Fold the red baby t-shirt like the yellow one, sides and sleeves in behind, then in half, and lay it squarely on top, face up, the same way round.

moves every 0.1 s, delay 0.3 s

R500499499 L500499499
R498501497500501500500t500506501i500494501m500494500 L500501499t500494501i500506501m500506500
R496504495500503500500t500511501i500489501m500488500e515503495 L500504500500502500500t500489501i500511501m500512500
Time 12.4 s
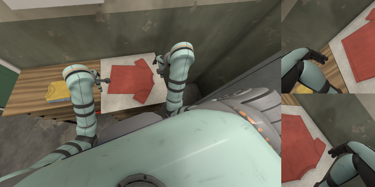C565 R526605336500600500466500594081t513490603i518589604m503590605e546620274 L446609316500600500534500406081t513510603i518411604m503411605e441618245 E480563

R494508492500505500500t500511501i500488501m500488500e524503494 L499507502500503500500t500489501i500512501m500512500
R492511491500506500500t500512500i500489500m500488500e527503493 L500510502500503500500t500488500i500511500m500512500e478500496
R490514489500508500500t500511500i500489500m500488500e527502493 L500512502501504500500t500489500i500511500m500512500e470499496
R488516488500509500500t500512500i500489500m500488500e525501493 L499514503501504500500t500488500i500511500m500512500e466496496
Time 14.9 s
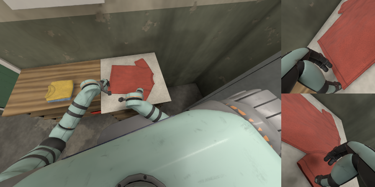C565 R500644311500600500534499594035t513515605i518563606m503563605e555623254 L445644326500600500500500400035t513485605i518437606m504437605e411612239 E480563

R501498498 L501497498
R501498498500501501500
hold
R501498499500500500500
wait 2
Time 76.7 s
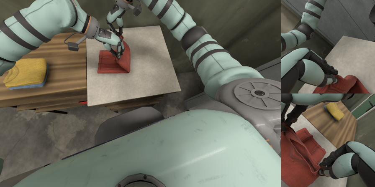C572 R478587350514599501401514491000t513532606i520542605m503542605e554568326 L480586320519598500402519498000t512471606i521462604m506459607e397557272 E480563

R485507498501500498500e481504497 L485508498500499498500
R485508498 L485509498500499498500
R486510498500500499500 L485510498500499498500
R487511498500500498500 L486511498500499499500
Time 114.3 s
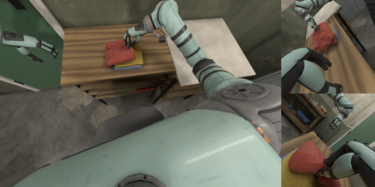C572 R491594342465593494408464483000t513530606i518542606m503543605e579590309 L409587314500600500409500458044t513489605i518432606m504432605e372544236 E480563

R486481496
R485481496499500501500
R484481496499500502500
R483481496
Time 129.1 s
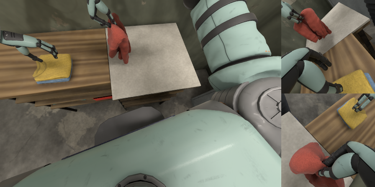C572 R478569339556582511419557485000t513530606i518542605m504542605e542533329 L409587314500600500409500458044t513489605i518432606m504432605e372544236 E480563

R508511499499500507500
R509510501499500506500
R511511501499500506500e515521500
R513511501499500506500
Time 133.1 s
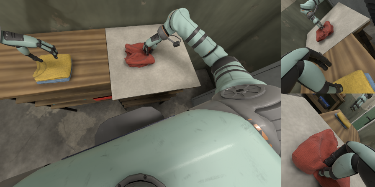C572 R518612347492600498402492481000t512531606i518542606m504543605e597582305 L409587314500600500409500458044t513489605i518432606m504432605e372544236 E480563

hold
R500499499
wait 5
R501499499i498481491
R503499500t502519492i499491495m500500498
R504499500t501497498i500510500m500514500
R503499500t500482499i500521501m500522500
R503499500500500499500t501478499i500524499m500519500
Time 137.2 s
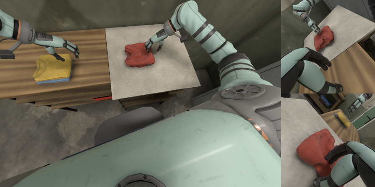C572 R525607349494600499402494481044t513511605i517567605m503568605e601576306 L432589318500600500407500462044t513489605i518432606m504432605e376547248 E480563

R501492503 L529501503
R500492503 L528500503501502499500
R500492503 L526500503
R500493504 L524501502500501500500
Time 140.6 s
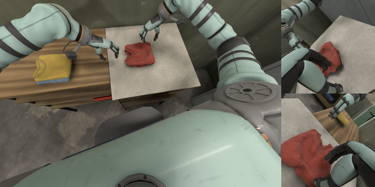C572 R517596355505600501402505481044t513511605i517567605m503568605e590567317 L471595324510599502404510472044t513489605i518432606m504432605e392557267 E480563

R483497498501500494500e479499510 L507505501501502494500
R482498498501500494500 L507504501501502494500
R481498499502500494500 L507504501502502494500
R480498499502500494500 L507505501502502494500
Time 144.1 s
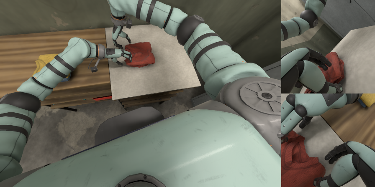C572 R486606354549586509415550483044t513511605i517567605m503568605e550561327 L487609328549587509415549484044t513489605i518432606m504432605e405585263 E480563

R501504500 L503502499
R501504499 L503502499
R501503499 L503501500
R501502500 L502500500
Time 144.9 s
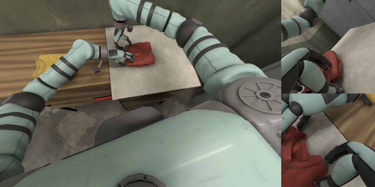C572 R486610355549586509415550483044t513511605i517567605m503568605e550564327 L489612329549587509415549484044t513489605i518432606m504432605e407586263 E480563

R502499499t500505500i500495500m500495500 L501499499t500495500i500505500m500505500
R502499499t500505500i500495500 L502499499i500505500m500505500
R502499499t500505500i500495500m500495500 Lt500495500i500506500m500505500
Rt500505500i500495500m500496500 L501499499t500496500i500506500m500505500
R501499499t500505500i500495500m500496500 L502499499t500495500i500506500m500505500
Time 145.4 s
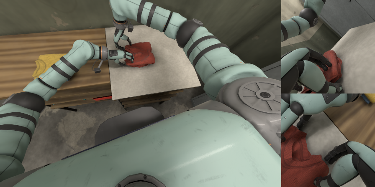C572 R487610355549586509415550483038t513514605i517564605m503565605e550564327 L490612329549587509415549484038t513486605i518436606m504436605e407586263 E480563

R502499499t500505500i500495500m500496500 Lt500495500i500506500m500505500
R502499499t500505500i500495500m500496500 L501499500t500495500i500506500m500505500
R502499499t500505500i500495500m500496500 L501499500t500495500i500506500m500505500
R502499499t500505500i500495500m500496500 L501499499t500495500i500506500m500505500
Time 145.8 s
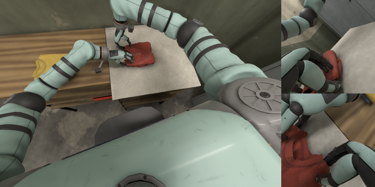C572 R487610355549586509415550483027t513519605i517558605m503560605e551564327 L490612329549587509415549484026t513481605i518443606m504441605e407586264 E480563

R502499499t500505500i500495500m500496500 L502499499t500495500i500507500m500505500
R501499500t500505500i500495500m500496500 Lt500494500i500507500m500505500
R501499500t500506500i500495500m500496500 L501499499t499494500i500507500m500505500
R502499499t499506500i500494500m500495500 L501499499t499494500i500507499m500506500
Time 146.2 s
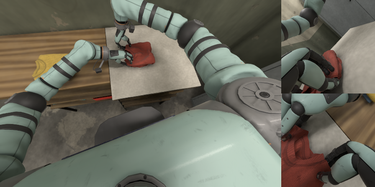C572 R488611355549586509415550483016t513525605i517552605m503555605e552564327 L491613329549587509415549484014t513475605i518449606m504447605e408586264 E480563

Rt499506500i500494500m500495500 Lt500494500i500507498m500506500
Rt500506499i500494499m500495500 Lt500493500i500506498m500506500
Rt500506500i500493499m500495500 Lt500492499m500506499
Rt500507499m500495500 Lt500494499i500502500m500506500
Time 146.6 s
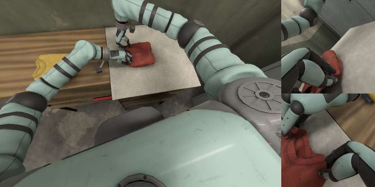C572 R489611355549586509415550483004t513531605i517546606m503550605e552564327 L491613329549587509415549484002t512470605i518456606m504454606e408587264 E480563

Rt500508499i500494498m500495500 Lt501487496i499507498m500503498
Rt501504499i500498500m500494500 Lt502478492i498513495m500506496
Rm500494499 Lt503471488i497517492m500508494
Rt501512497i499495498m500497498
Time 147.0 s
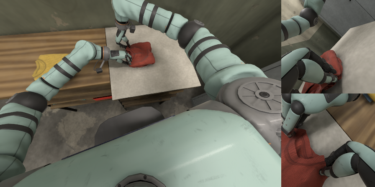C572 R489611355549586509415550483000t512533606i518544606m503545606e552564327 L491613329549587510415549484000t512469606i518457606m504458607e408587264 E480563

Rt502521494i498490496m501496497
Rt504529489i498485493m501493495 Lm502507497
Rt504529487i498483492
hold
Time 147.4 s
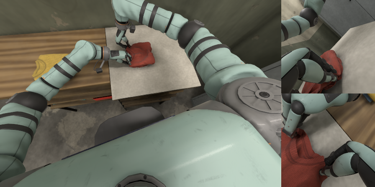C572 R489611355549586509415550483000t512533606i518544606m503543606e552564327 L491613329549587510415549484000t512466606i519457606m502459605e408587264 E480563

Lt503472488
hold
hold
Li496518491m502507496
Rt504527488
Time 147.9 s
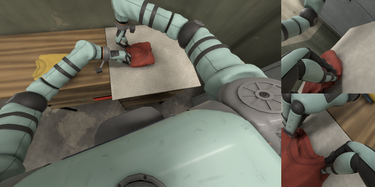C572 R489611355549586509415550483000t511536605i519544606m503544606e552564327 L491613329549587510415550484000t513466606i519457606m502460605e408587264 E480563

R500497499 L501497499
R501495499500500501500 L502495498
R502493500500500502500 L502493498500500501500
R502491500500500502500 L502491498500500502500
R502490500500500502500 L503490498499500503500
R502490500500500502500 L503489498
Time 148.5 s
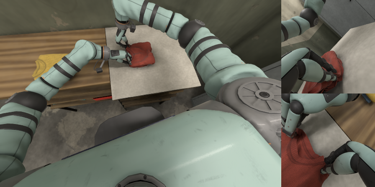C572 R489610355548587509414549483000t511536605i519544606m503544606e553564327 L492611329548587509414549484000t513466606i519456606m502460605e408586264 E480563

R502489500499500502500 L503489499500500502500
R502489500499500502500 L503489498500500503500
R502490501500500502500 L503489498e498487507
R502491500500500502500 L503490499499500502500e499489506
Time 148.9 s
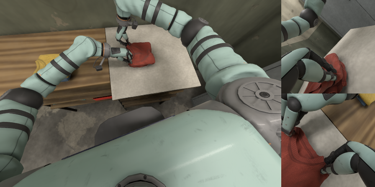C572 R490606356545589509413546483000t511536605i519544606m503544606e555562327 L493607329545589509413546483000t513466606i519456606m502460605e407582267 E480563

R502492500500500502500 L502492498e501493504
R502494500 L502494498500500501500e501496503
R501496499500500501500 L501495499
hold
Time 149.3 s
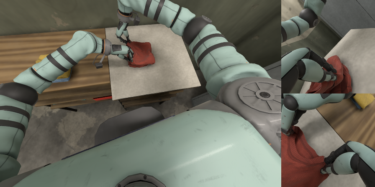C572 R490603357542590509412543483000t511536605i519544606m503544606e556561328 L494604328542590508411543483000t513466606i519456606m502460605e406578269 E480563

R500498499
hold
hold
hold
hold
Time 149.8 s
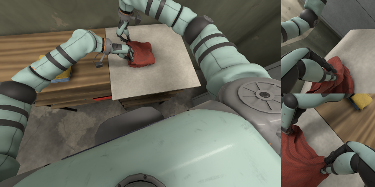C572 R490602357542591508411543483000t511536605i519544606m503544606e557561328 L494603328542591508411542483000t513466606i519456606m502460605e406577270 E480563

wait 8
R502496499 L502496499500500501500
R503494500500500501500 L504494499500500502500
R504492500499500502500 L505492499500500502500
R506491500499500503500 L505491499500500502500
R507490501500500503500 L507490499499500503500
R507489501500500503500 L508489499499500503500
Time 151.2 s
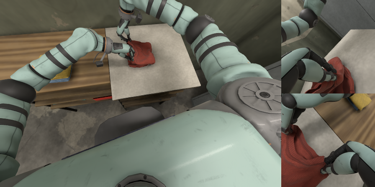C572 R491601357540591508411541482000t511536605i519544606m503544606e558560328 L495602328540591508410540483000t513466606i519456606m502460605e406575271 E480563

R508488501499500503500 L509488499500500503500
R509488501499500503500 L510487500500500503500
R510488501499500504500 L510487500499500504500
R511488502499501504500m501491495 L511487500499500504500
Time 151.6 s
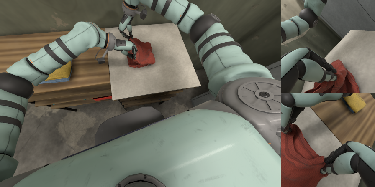C572 R494596358536593507409537482000t511536605i519544606m503544606e563559328 L498598329535593507408536482000t513466606i519456606m502460605e408570275 E480563

R512488502499501504500 L512488500499500504500
R512488502499500504500 L513488500500500504500
R513489502499500504500e509502498 L514488500500500505500
R513490502499500505500 L514488500499500505500
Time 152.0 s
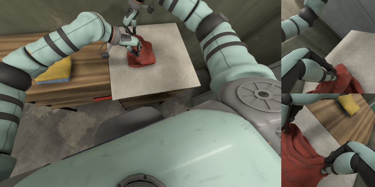C572 R499592359530595506406531482000t511536605i519544606m504544606e568558327 L503593329530595505406530482000t513466606i519456606m502460605e412563279 E480563

R514490502499500505500 L514489501499500505500
R514490502499500505500 L515489501500500505500
R514491502499500505500 L515490501500500505500
R514491502499500505500 L515491501499500505500
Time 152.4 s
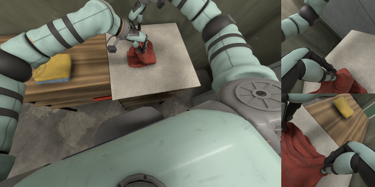C572 R505588360523597504404523482000t511536605i519544606m504544606e574558326 L509588330522597504404523482000t513466606i519456606m502460605e418556284 E480563

R514492502499500504500 L514491501499499505500
R514492501499500504500 L514492501499499504500
R513493501500500504500 L514493500499500504500
R513494501500500504500 L513493500500500504500
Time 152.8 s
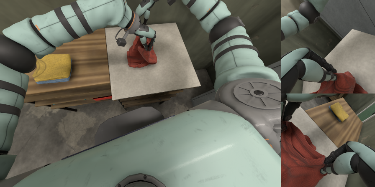C572 R511585362515599503403516481000t511536605i519544606m504544606e580558324 L516585331514599503403515481000t513466606i519456606m502460605e426549288 E480563

R512494501499500504500 L512494501500500504500
R511495501499500503500 L511494501500500503500
R509496501499500503500 L510495500500500503500
R508496500 L509496500500500502500
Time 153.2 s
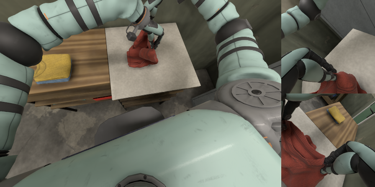C572 R517582363509600502402509481000t511536605i519544606m504544606e585558322 L522583332508600502402508481000t513466606i519456606m502460605e434545290 E480563

R507497500500500502500 L507497500500500502500
R506497500500500502500 L505497500500500502500
L503497499
hold
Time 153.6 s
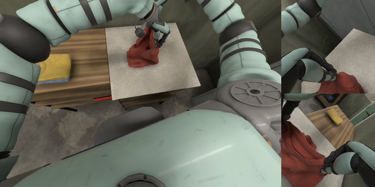C572 R521582364505600501402505481000t511536605i519544606m504544606e588558320 L526582333504600501402504481000t513466606i519456606m502460605e440543290 E480563

hold
hold
hold
hold
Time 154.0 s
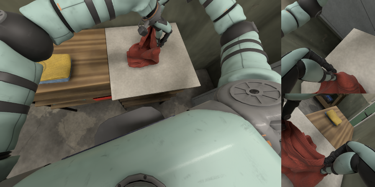C572 R521581364504600501402504481000t511536605i519544606m504544606e589558320 L527581333503600501402503481000t513466606i519456606m502460605e441542290 E480563

R499498498 L499499498
hold
hold
hold
hold
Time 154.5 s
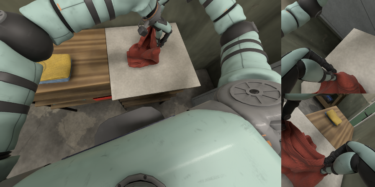C572 R521581364504600501402504481000t511536605i519544606m504544606e589558320 L527581333503600501402503481000t513466606i519456606m502460605e441542290 E480563

E501492
E505469
L499498498 E511437
E517405
E521383
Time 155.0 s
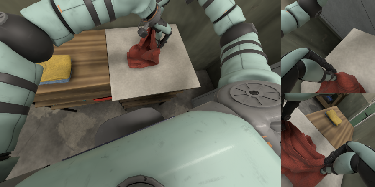C570 R522582363504600501402504482000t511536605i519544606m504544606e589559319 L527582332503600501402503482000t513466606i519456606m502460605e441543290 E480561

E522376
E520386
E516411
E510445
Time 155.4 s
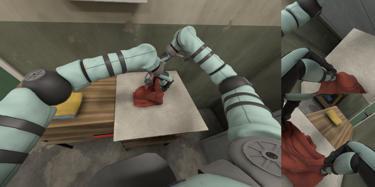C544 R533590354504600500401504490000t511536605i519544606m504544606e596567304 L535590322503600501401503490000t513466606i519456606m502460605e446551288 E485534

hold
hold
hold
hold
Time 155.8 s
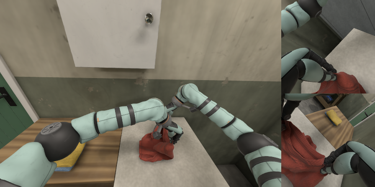C526 R540597349504600500400504495000t511536605i519544606m504544606e601574296 L541597318503600500400503495000t513466606i519456606m502460605e450558288 E488517

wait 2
E500502
E500518
E500542
E500562
E500564
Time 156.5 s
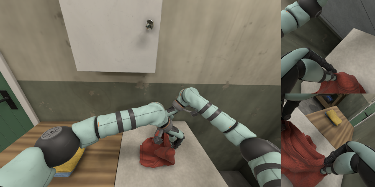C526 R540597349504600500400504496000t511536605i519544606m504544606e601574296 L541597318503600500400503495000t513466606i519456606m502460605e450558288 E488516

E500544
hold
hold
hold
